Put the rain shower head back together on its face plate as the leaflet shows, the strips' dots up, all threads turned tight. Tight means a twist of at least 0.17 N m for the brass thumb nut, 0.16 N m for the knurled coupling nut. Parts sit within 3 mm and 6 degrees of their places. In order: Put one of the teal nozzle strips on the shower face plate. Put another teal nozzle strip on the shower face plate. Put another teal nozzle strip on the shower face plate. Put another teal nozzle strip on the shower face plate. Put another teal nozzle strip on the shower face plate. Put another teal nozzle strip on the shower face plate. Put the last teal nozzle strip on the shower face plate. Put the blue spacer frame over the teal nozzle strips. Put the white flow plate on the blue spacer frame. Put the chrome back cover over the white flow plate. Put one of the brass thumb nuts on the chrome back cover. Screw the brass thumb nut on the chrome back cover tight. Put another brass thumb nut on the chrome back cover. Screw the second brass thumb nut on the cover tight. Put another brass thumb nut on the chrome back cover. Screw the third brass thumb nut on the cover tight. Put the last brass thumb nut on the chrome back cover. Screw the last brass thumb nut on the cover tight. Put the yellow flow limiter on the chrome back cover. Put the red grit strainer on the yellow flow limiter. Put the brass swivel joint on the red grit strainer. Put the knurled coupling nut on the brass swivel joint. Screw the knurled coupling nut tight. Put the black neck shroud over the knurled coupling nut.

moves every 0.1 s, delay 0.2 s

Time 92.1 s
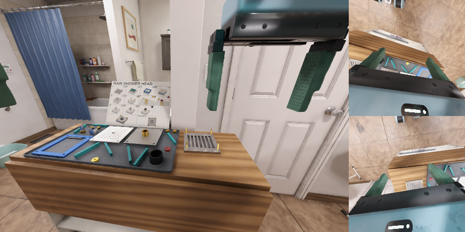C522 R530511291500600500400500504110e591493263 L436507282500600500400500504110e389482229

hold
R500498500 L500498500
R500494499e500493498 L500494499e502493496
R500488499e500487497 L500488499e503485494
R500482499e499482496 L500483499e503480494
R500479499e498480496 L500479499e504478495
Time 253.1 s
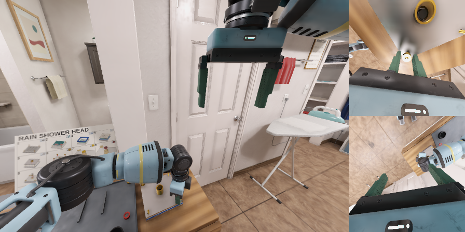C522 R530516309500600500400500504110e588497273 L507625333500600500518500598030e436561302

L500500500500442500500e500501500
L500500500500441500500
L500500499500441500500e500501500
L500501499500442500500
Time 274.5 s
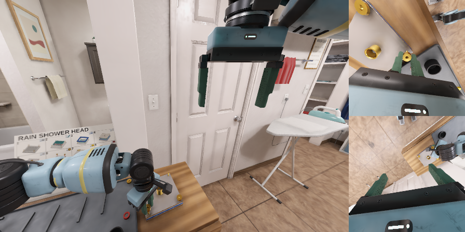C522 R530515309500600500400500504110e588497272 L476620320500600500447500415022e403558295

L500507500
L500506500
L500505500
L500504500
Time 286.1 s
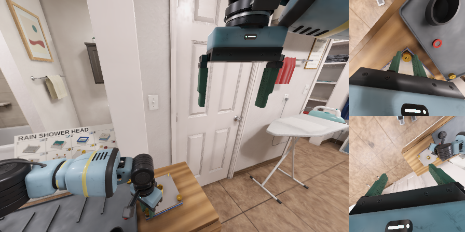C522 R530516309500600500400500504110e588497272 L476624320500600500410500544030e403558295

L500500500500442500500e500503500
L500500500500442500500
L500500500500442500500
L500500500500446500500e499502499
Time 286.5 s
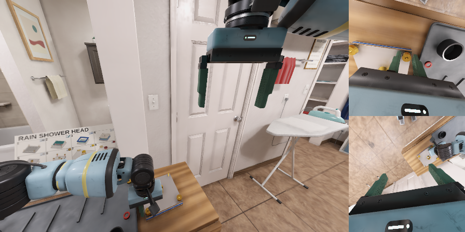C522 R530516309500600500400500504110e588497272 L476624320500600500409500459030e403559295

L500500500500467500500
L500500500501488500500
hold
L500500500
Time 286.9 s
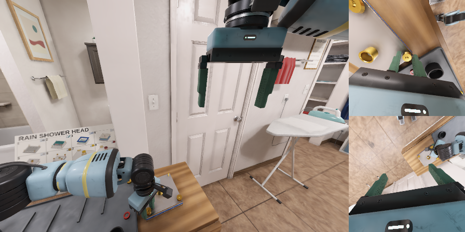C522 R530516309500600500400500504110e588497273 L476625320500600500450500414030e403560295

L500500500500501500470
hold
hold
hold
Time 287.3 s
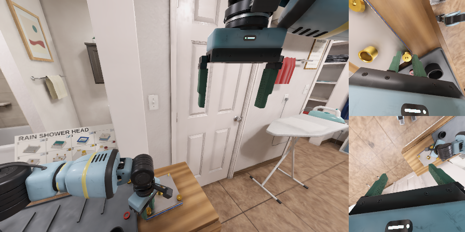C522 R530516309500600500400500504110e588497273 L476625320500600501450500414030e403560295

hold
hold
L500500500500504500500
L500500500499524500500
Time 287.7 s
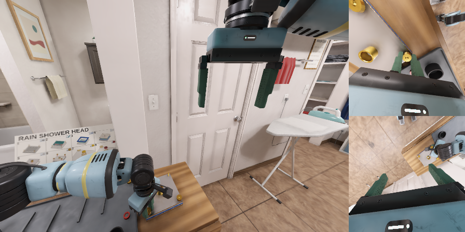C522 R530516309500600500400500504110e588497272 L476625320500600501450500414022e403560295

L500500500499546500500
L500500500500556500500e500495501
L500500500500557500500
L500500500500558500500
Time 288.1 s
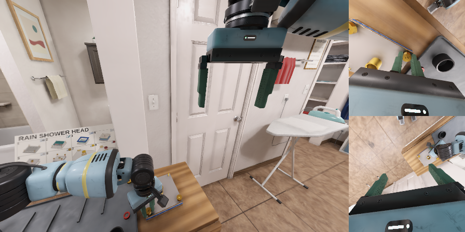C522 R530516309500600500400500504110e588497273 L476625320500600500423500437022e403560295

L500500500500558500500e501496500
L500500500500558500500
L500500500500558500500
L500500500500558500500e501496501
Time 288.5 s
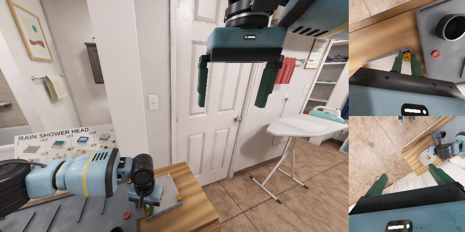C522 R530516309500600500400500504110e588497273 L476625320500600500404500528022e403559296

L500500500500558500500
L500500500500558500500
L500500500500558500500e501496501
L500500500500558500500
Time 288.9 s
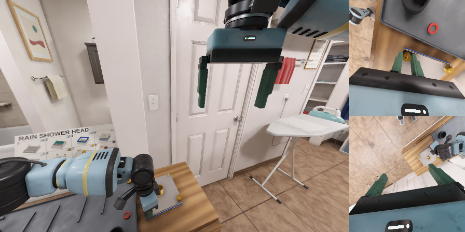C522 R530516309500600500400500504110e588497273 L476625320500600500460500592022e404557296

L500500500501558500500
L500500500501558500500
L500500500500558500500e501496501
L500500500500558500500
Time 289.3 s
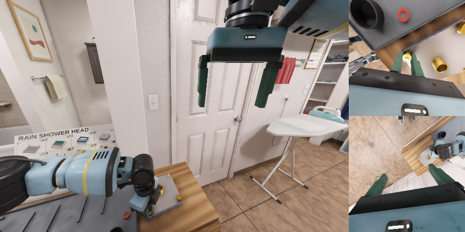C522 R530516309500600500400500504110e588497272 L476625320500600500545500590022e404556296

L500500500500558500500
L500500500501558500500e501496500
L500500500501558500500
L500500500500558500500
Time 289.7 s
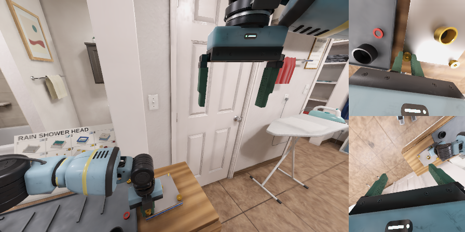C522 R530515309500600500400500504110e588496272 L476624320500600500594500534022e404555296

L500500500500558500500
L500500500500558500500e501496501
L500500500500554500510
L500500500500534500509
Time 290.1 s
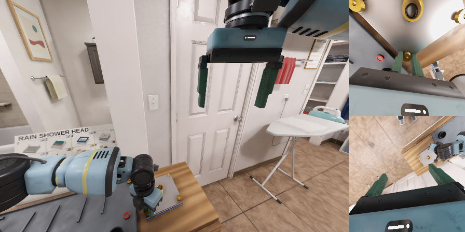C522 R530516309500600500400500504110e588497272 L476625320500600500581500441022e404555296

L500500500500513500500
L500500500
L500500500500496500500
L500500500500475500500
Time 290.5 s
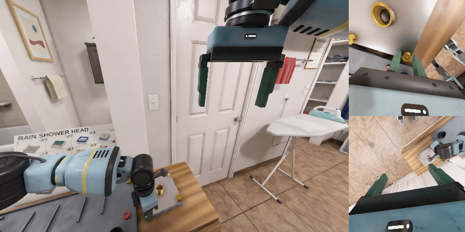C522 R530515309500600500400500504110e588496272 L476625320500600500549500413031e404553296

L500500500500453500500e501500500
L500500501500444500500
L500500501500443500500
L500501500500442500500e500501500
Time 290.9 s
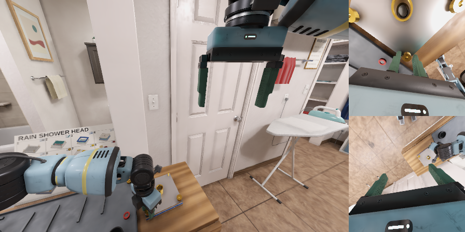C522 R530516309500600500400500504110e588497272 L476625320500600500583500445031e404554296

L500500500500442500500
L500499500500442500500
L500500500500442500500e500502500
L500500500500442500500
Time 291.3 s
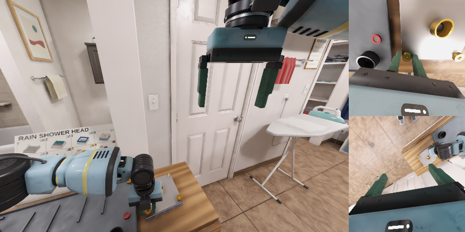C522 R530516309500600500400500504110e588497272 L476625320500600500596500528031e404555296

L500500500500442500500
L500500500500442500500e500501500
L500500500500442500500
L500500499500442500500
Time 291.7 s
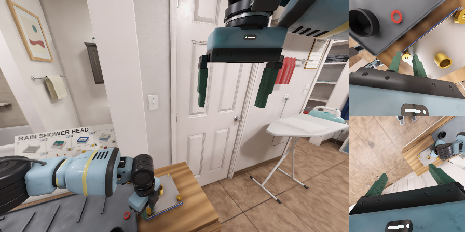C522 R530516309500600500400500504110e588497272 L476625320500600500550500586031e404556296

L500500500500442500500e500502500
L500500500500443500500
L500500500500443500500
L500501500500442499500e499502499
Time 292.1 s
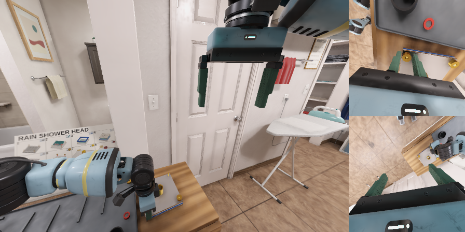C522 R530516309500600500400500504110e588497272 L476625320500600500456499590031e404557296

L500500500500442499500
L500499500500442500500
L500500500500442500500e500503500
L500500500500442500500
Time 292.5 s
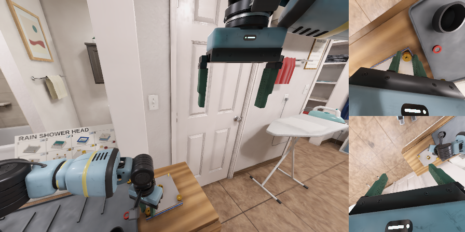C522 R530516309500600500400500504110e588497272 L476625320500600500406500535031e403558296

L500500500500442500500e500502500
L500501500500442500500
L500500500500446500500
L500500500500467500500
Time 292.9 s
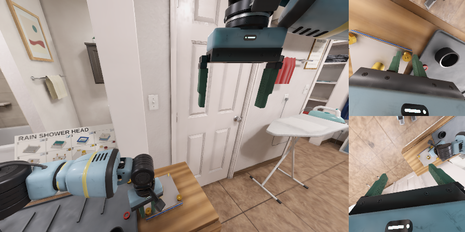C522 R530516309500600500400500504110e588497272 L476625320500600500419500442031e403559295

L500500500500488500500
hold
hold
L500500500500501500469
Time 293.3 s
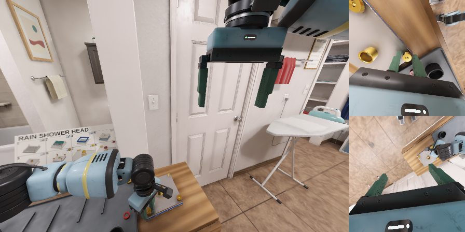C522 R530516309500600500400500504110e588497272 L476625320500600500449500414031e403561295

hold
hold
hold
L500500500500503500500
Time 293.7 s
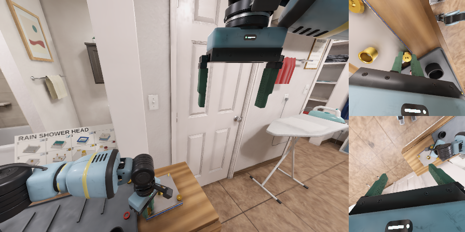C522 R530516309500600500400500504110e588497272 L476625320500600500449500414021e403561295

L500500500500522500500e501495501
L500500500500542500500
L500500500500552500500
L500500500500554500500e500496500
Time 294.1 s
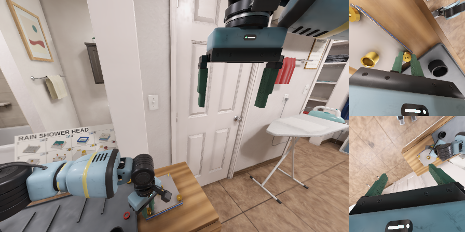C522 R530516309500600500400500504110e588497272 L476625320500600500431500428021e403560295

L500500500500553500500
L500500500500553500500
L500500500500554500500e500496501
L500500500500554500500
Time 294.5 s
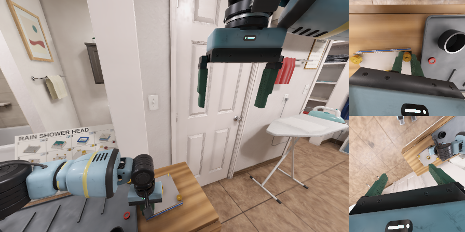C522 R530516309500600500400500504110e588497273 L476625320500600500400500499021e403559296

L500500500500553500500
L500500500500553500500e502496501
L501500500500553500500
L501500500500554500500
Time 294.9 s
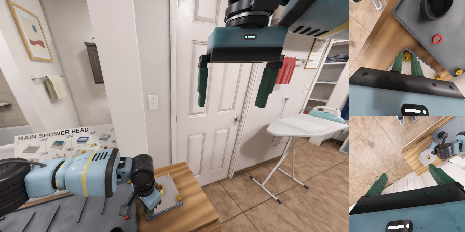C522 R530516309500600500400500504110e588497272 L476625320500600500430500572021e403558295

L500500500500554500500
L500500500500553501500e501495501
L500500500500553501500
L500500500500551500500
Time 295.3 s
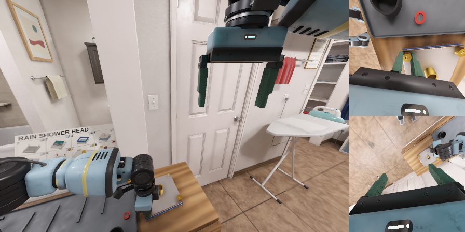C522 R530516309500600500400500504110e588497272 L476625320500600500504500600020e404557296

L500500500500541500500
L500500500500529500500e501496500
L500500500500523500500
L500500500500522500500
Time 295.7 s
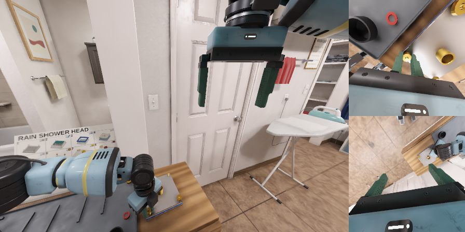C522 R530515309500600500400500504110e588497272 L476625320500600500565500576020e404556296

L500500500500522500500
L500500500500522500500
L500500500500522500500
L500500500500522500500
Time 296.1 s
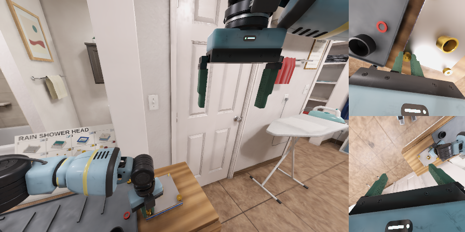C522 R530516309500600500400500504110e588497273 L476625320500600500587500550020e404555296

L500500500500522500500
L500500500500522500500e501496501
L500500500500522500500
L500500500500521500500
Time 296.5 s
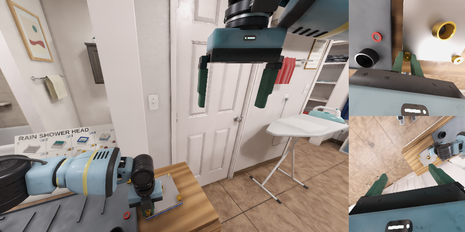C522 R530516309500600500400500504110e588497273 L476625320500600500598500519020e404555296

L500500500500516500500
L500500500500498500500
L500500500500492500500
hold
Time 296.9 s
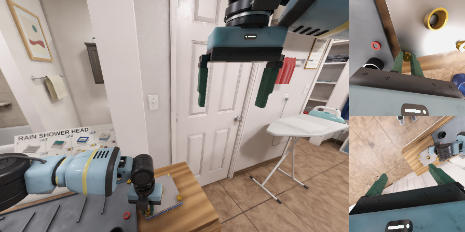C522 R530516309500600500400500504110e588497272 L476625320500600500600500495020e404554296

hold
hold
L500500500500506500500
L500500500500512500500
L500500500500510500500
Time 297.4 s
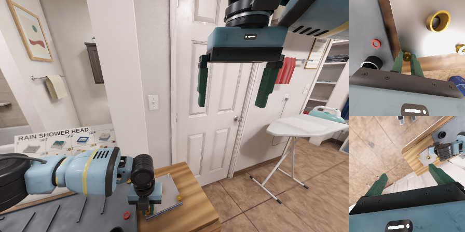C522 R530516309500600500400500504110e588497272 L476625320500600500600500501020e404555296

hold
hold
L500500500500501500510
L500500500500501500509
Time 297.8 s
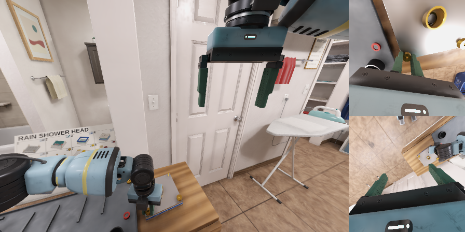C522 R530516309500600500400500504110e588497272 L476625320500600500600500490020e404555296

hold
hold
hold
hold
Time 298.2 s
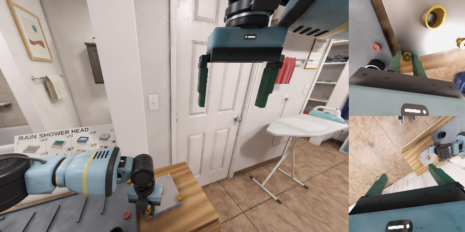C522 R530516309500600500400500504110e588497272 L476625320500600500599500490029e404555296

L500490500
L500479500
L500475500
L500479500e498486499
L500485500
